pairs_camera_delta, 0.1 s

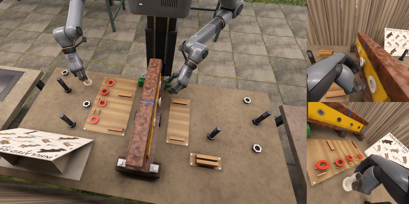R -397 -153 893, 1 53 85, 33 80 -50, 23, tips 16 27 123, 25 67 125, 6 66 124, -14 43 56. L 81 -86 814, -67 38 64, 0 -86 52, 38, tips 17 -20 124, 26 -74 125, 6 -74 125, -13 -40 67. Base. Camera 795, 0 -51 -86

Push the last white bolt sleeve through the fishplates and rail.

R: position x=+32 y=+9 z=-28 rotation rx=-1.7 ry=-1.6 rz=-8.0 grip=-15 thumb thumb_x=+2 thumb_y=+16 thumb_z=-4 index index_x=-1 index_y=-8 index_z=-2 middle middle_x=+0 middle_y=-8 middle_z=-3 ring ring_x=+0 ring_y=+0 ring_z=+0 | L: position x=-1 y=+18 z=-40 rotation rx=+0.6 ry=-4.9 rz=+5.1 grip=+23 thumb thumb_x=+0 thumb_y=+12 thumb_z=+0 index index_x=+1 index_y=-11 index_z=+0 middle middle_x=+0 middle_y=-11 middle_z=+0 ring ring_x=+0 ring_y=+0 ring_z=-1 | base forward=+0 left=+0 turn_left=+0.0
